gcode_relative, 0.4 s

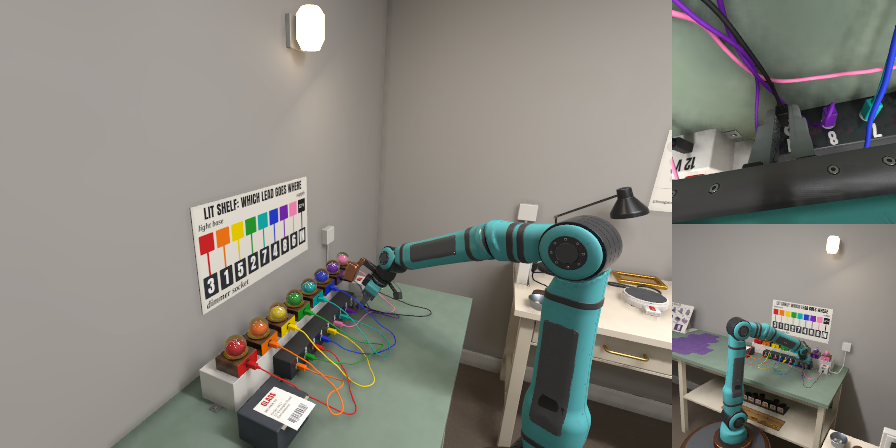R 684 -76 37, 47 13 -87, -28 96 0, 12. Camera 6 828 681, 64 -71 -29, -74 -67 1

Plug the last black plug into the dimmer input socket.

G91 G1 X12.5 Y4.0 Z-0.8 A0.0 B0.0 C0.0 S0.0
